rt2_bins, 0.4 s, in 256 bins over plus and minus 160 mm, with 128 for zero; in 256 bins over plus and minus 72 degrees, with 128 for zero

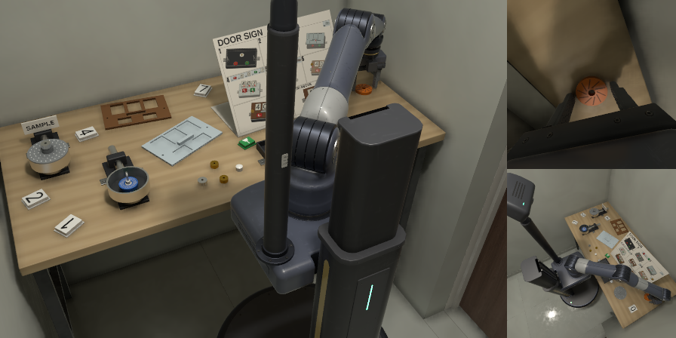R 506 -479 20, 0 0 -100, -22 -98 0, 69. Base. Camera -781 544 994, 69 -33 -64, -43 -91 0

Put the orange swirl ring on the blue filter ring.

0 128 128 123 128 128 128 95 128 128 128
